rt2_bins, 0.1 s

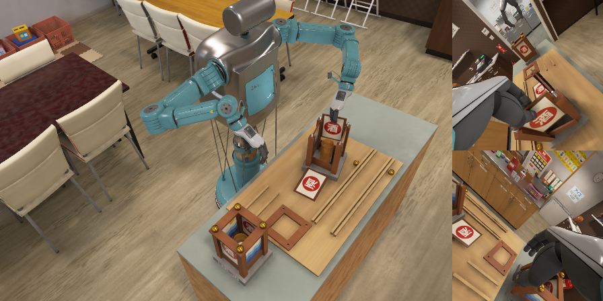R 400 -361 1153, 0 0 -100, 100 0 0, 49, tips 15 15 125, 21 79 125, 4 79 125. L 469 92 1052, 0 0 -100, -27 96 0, 0, tips 15 -38 124, 20 -53 125, 5 -53 125. Base. Camera 978 -998 2101, -52 45 -73, 72 69 -10

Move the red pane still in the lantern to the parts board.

0 128 128 128 128 128 128 125 128 128 128 128 128 128 128 128 128 128 128 139 128 128 128 255 128 128 128 128 128 128 128 128 128 128 128 128
